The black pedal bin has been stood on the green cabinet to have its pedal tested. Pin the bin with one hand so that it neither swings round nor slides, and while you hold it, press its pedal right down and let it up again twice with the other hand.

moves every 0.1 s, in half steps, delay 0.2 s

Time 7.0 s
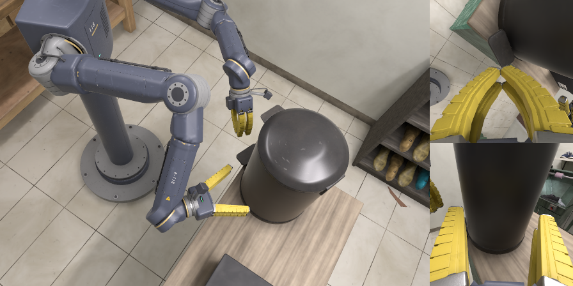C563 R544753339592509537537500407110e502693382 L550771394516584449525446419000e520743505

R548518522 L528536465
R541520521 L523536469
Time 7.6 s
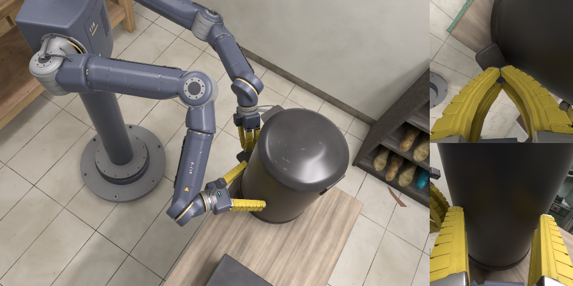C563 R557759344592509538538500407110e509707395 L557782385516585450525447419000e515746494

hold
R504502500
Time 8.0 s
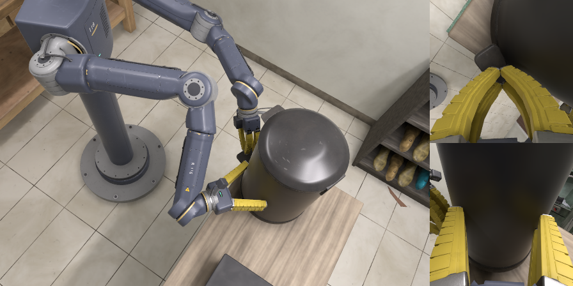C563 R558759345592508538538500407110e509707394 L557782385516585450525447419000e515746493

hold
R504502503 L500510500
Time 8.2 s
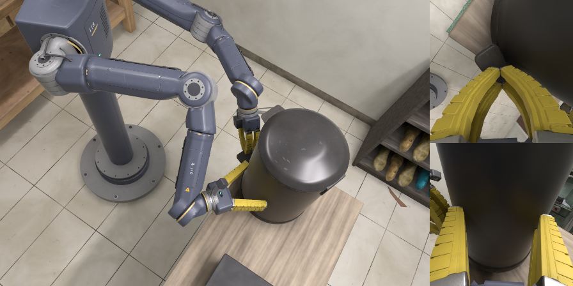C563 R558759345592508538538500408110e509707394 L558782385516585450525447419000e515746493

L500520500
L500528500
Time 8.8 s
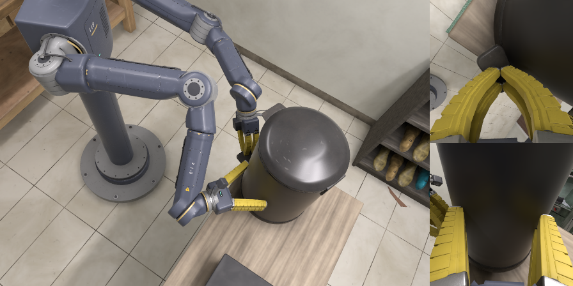C563 R558759345592508538538500407110e509707394 L557787385516585449525447419000e514749494

L500550500e489534496
L500538500
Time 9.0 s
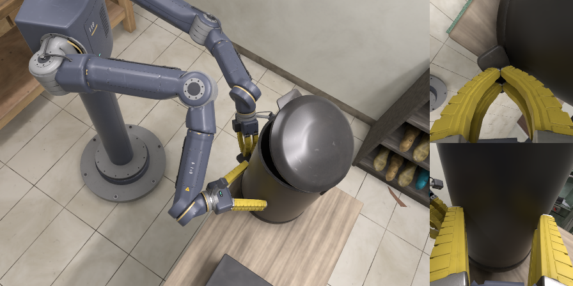C563 R558759345592508538538500407110e509707394 L557791385517585449525447419000e514752493

hold
hold
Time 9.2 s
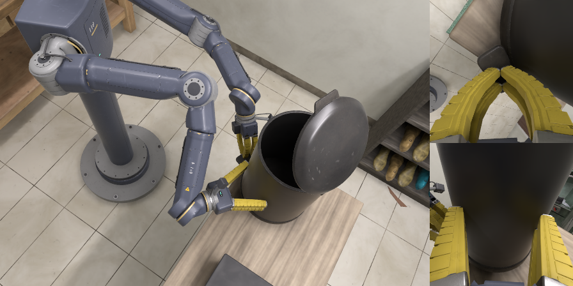C563 R558759345592508538538500407110e509707394 L557793385517585450525447419000e513753493

hold
hold
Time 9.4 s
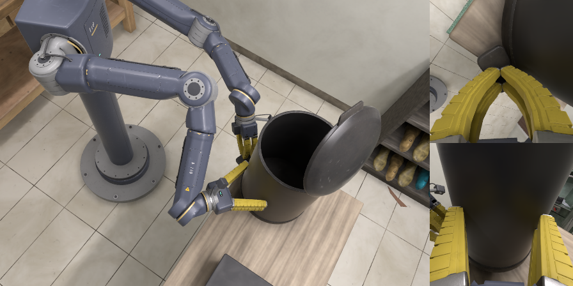C563 R558759345592508538538500407110e509707394 L557793385517585449525447419000e513753493

L501502502
L501486502
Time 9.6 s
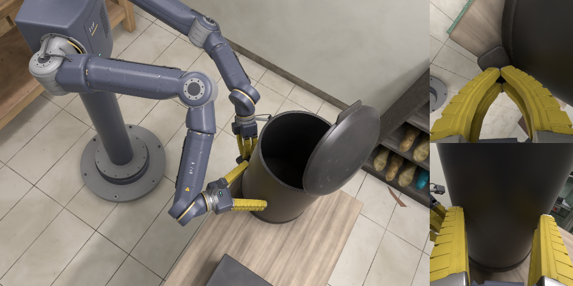C563 R558759345592508538538500407110e509707394 L557793385517585449525447419000e513753493

L500468500
L500456500
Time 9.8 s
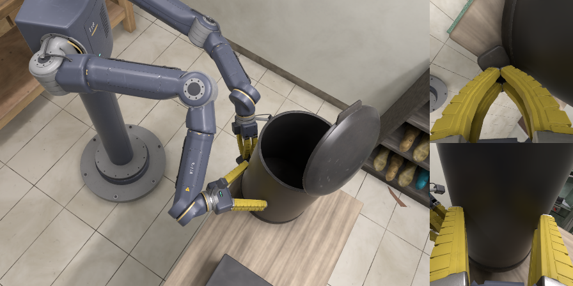C563 R558759345592508538538500407110e509707394 L557792385516585450525447419000e513752493

L502460499
L502472499
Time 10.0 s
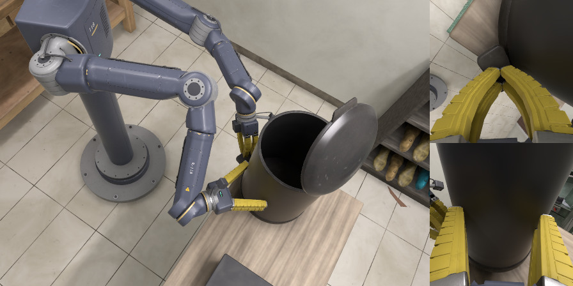C563 R558759345592508538538500407110e509707394 L557787385516585450525447419000e514749493

L500482500
L500490500
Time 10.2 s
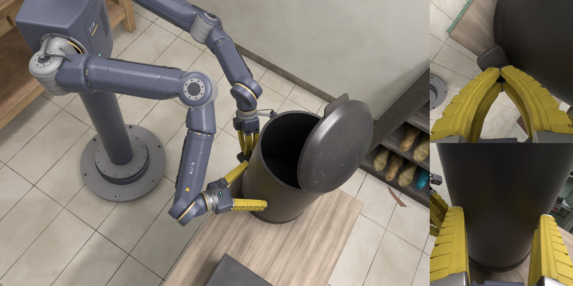C563 R558759345592508538538500407110e509707394 L557784385516585450525447419000e515747493

L502494499
hold
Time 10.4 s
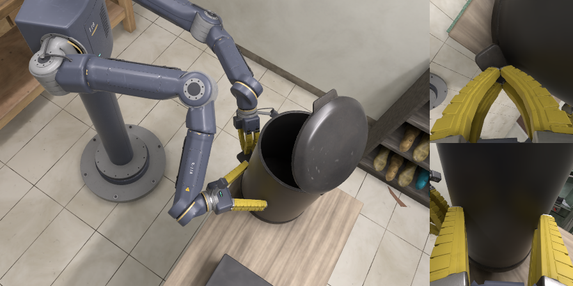C563 R558759345592508538538500407110e509707394 L557783385516585450525447419000e515746493

hold
L501506502
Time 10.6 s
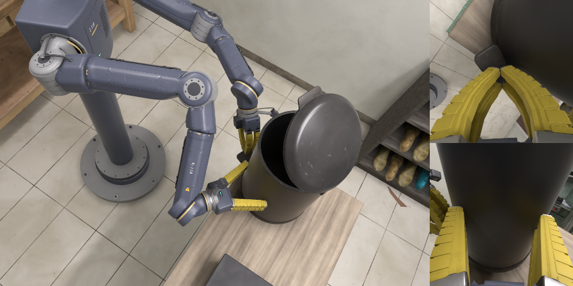C563 R558759345592508538538500407110e509707394 L557782385516585450525447419000e515746493

L501512502
L500518500
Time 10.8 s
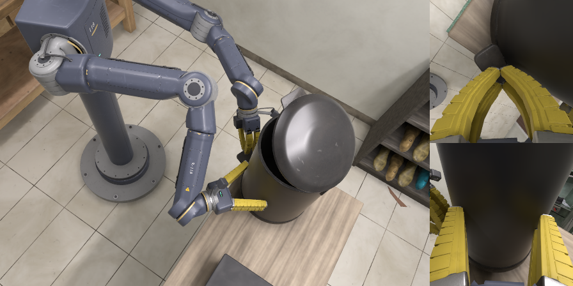C563 R558759345592508538538500407110e509707394 L557783385516585450525447419000e515746493

L500526500
L500534500
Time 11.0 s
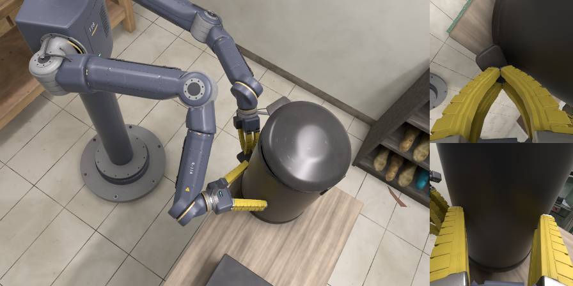C563 R558759345592508538538500407110e509707394 L557785385516585450525447419000e515747494

L503540501e490532498
L501552502e489538496
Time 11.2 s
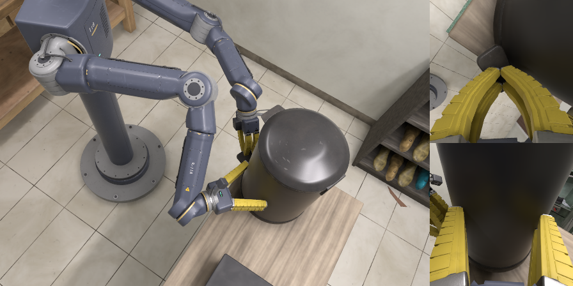C563 R558759345592508538538500407110e509707394 L557786385516585449525447419000e515748494

L501554502e490532498
L501550502e493526499
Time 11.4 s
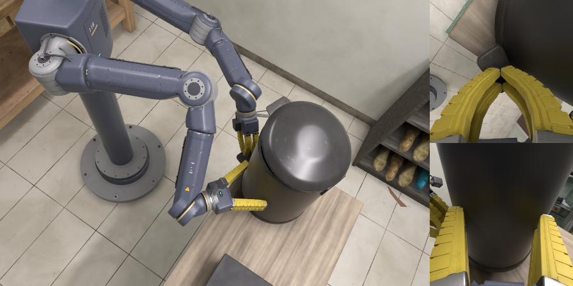C563 R558759345592508538538500407110e509708394 L557789385517584449525447419000e514751493

R504502500 L501540502
hold
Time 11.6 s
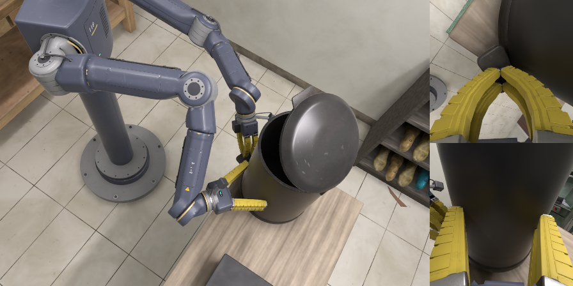C563 R558759345592508538538500407110e509707394 L557792385516585449525447419000e513753493

L501518502
hold
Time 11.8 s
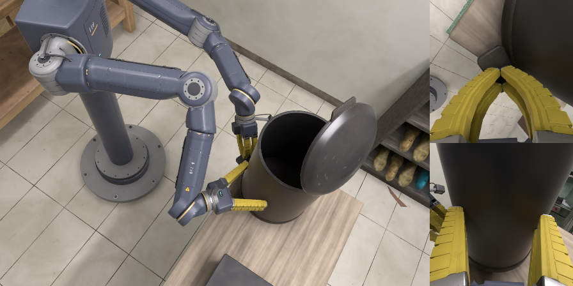C563 R558759345592508538538500407110e509707394 L557793385517585449525447419000e513754493

hold
L501502502
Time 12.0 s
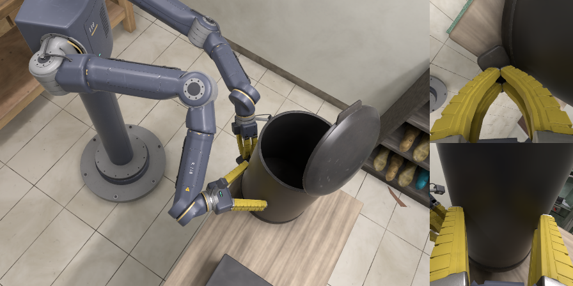C563 R558759345592508538538500407110e509707394 L557793385517585449525447419000e513753493

L501486502
L501468502
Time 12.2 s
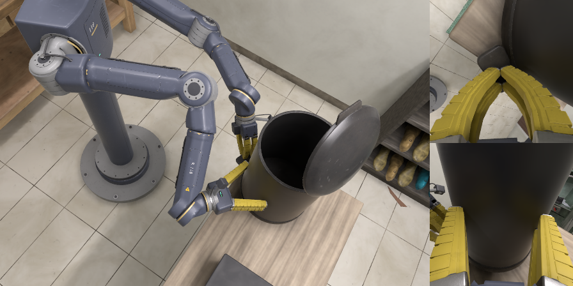C563 R558759345592508538538500407110e509707394 L557793385516585450525447419000e513753493

L500456500
L502458499
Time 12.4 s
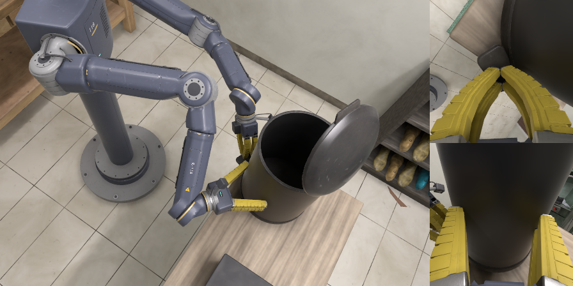C563 R558759345592508538538500407110e509707394 L557790385516585450525447419000e514751493

L502466499
L502480499
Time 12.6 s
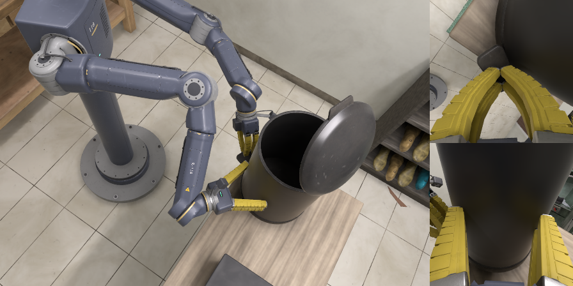C563 R558759345592508538538500407110e509707394 L557785385516585450525447419000e515748493

L500494500
hold
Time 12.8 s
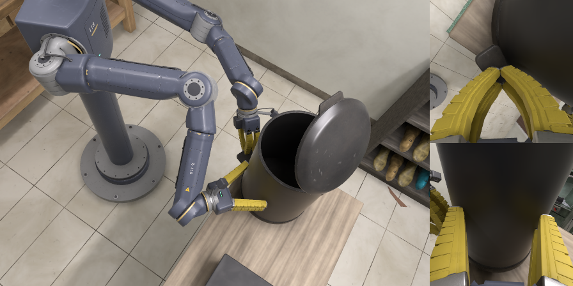C563 R558759345592508538538500407110e509707394 L558782385516585450525447419000e515746493

hold
hold
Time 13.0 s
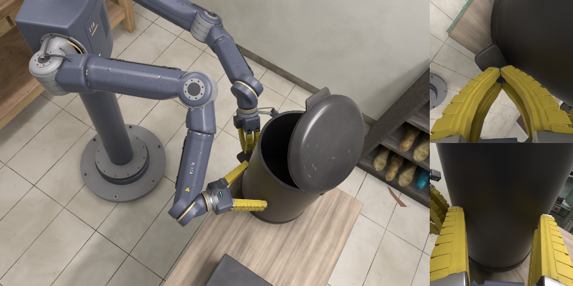C563 R558759345592508538538500407110e509707394 L557782385516585450525447419000e515746493

hold
hold
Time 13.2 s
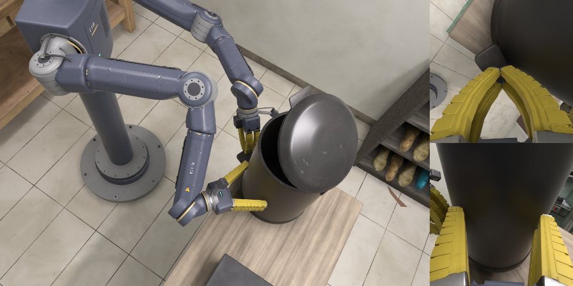C563 R558759345592508538538500407110e509707394 L557782385516585450525447419000e515746493

hold
hold
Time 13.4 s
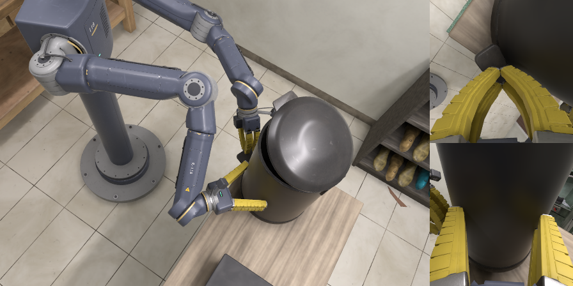C563 R558759345592508538538500407110e509707394 L557782385516585450525447419000e515746493

hold
R481492493 L486488518500500500540
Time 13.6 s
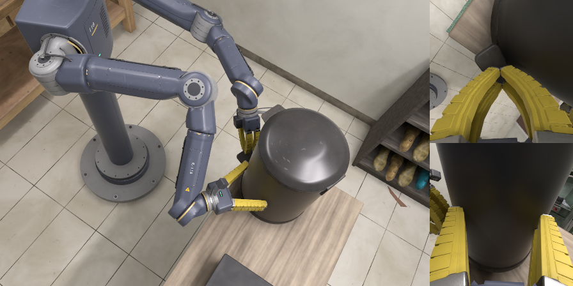C563 R558759345592508538538500407110e509707394 L557782385516585450525447419000e515746493

R456482486 L471474538500500500540
R432474482 L460458552500500500540
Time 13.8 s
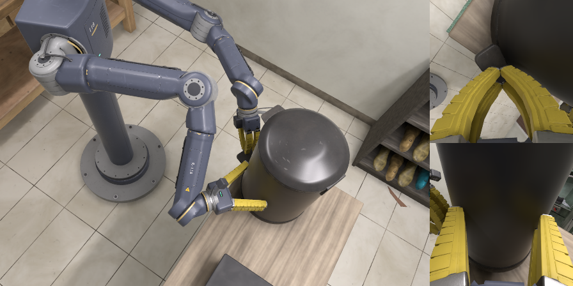C563 R556759344592508538538500407110e508706393 L556782386516585450525447419000e516746496

R418472481 L456450556500502500540e521492568
R412472486 L455444559500502500540e520486566
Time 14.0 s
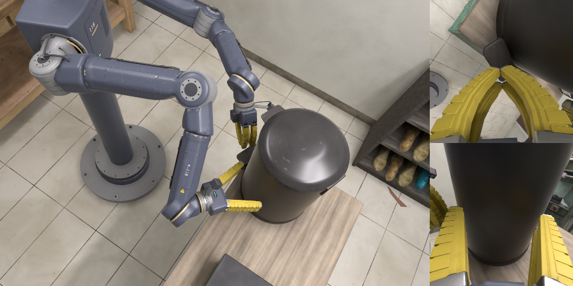C563 R549756342593508537537500407110e505698387 L552777392516585449525447419000e518745503

R411472494 L455440559499500503540e517478560
R418476499 L460442552501500502540e515472550
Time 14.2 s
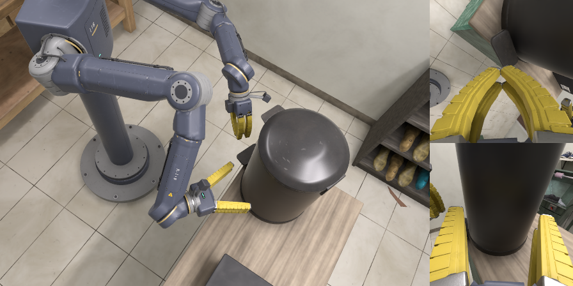C563 R540753340593508536536500407110e500688379 L547771399517584449525446419000e521744510

R426482502 L468446544501502502540
R442486503 L474456534501502502540
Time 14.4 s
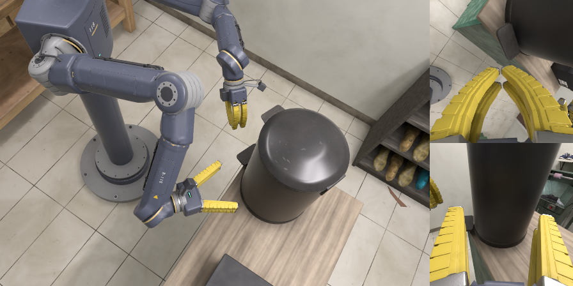C563 R531750340593508536536500407110e493680372 L543765404517584449525446419015e522742516

R459490502 L482468524501500502540
R479496501 L492484511501500502540
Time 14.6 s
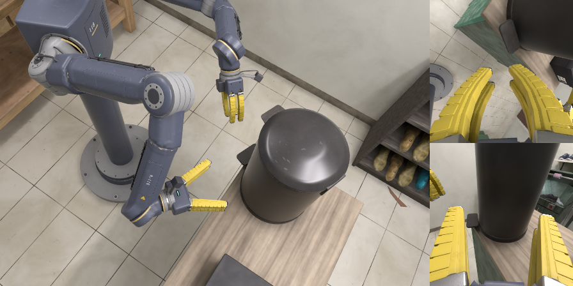C563 R524749341593509536536500407110e488675368 L540760408516584449525446419041e523739520

L497496504500500500540
L500500500500500500540
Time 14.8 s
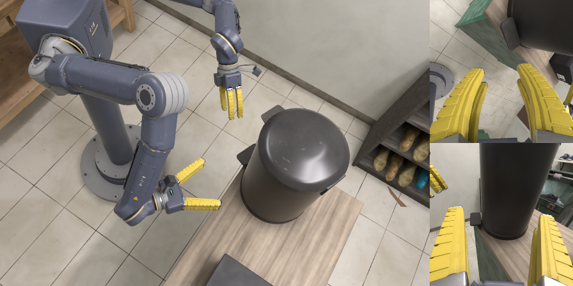C563 R521748341593509537537500407110e486674366 L539758410516585449525447419068e524737521

L500500500500500500528
hold
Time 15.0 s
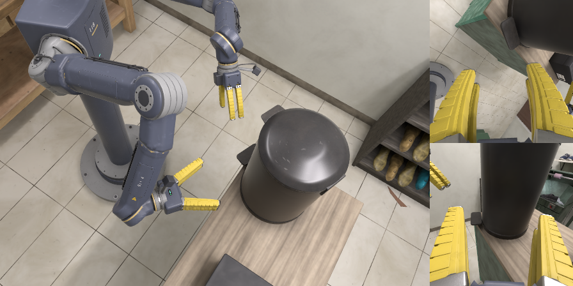C563 R521748341592509537537500407110e486673366 L539758410516584449525446419096e524737521

hold
hold
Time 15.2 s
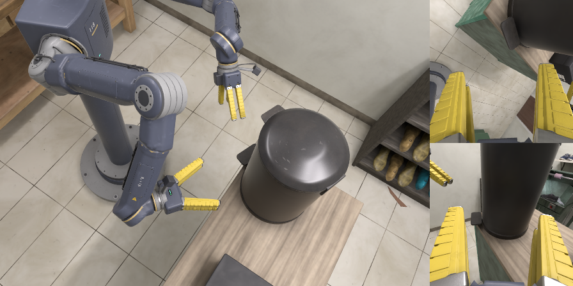C563 R521748341592509537537500407110e486673366 L539758410516584449525446419110e524737521

hold
hold
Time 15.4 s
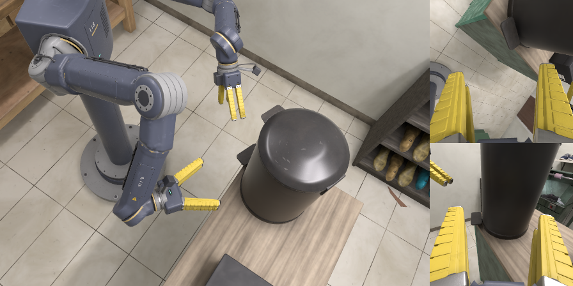C563 R521748341592509537537500407110e486673366 L539758410516584449525446419110e524737521

hold
hold
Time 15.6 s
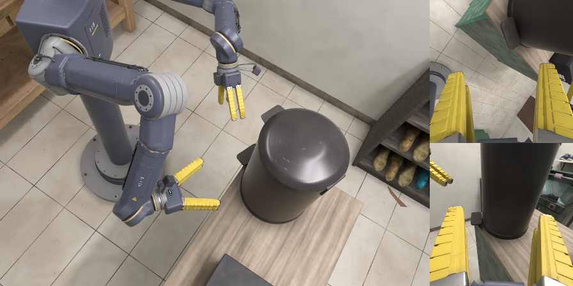C563 R521748341592509537537500407110e486673366 L539758410516584449525446419110e524737521

hold
hold
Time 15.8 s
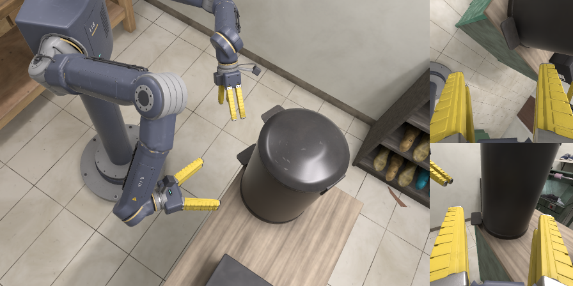C563 R521748341592509537537500407110e486673366 L539758410516584449525446419110e524737521

hold
hold
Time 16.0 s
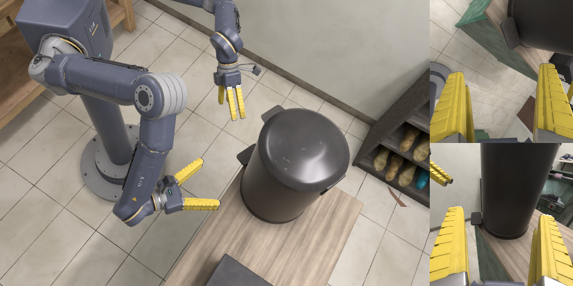C563 R521748341592509537537500407110e486673366 L539758410516584449525446419110e524737521

done
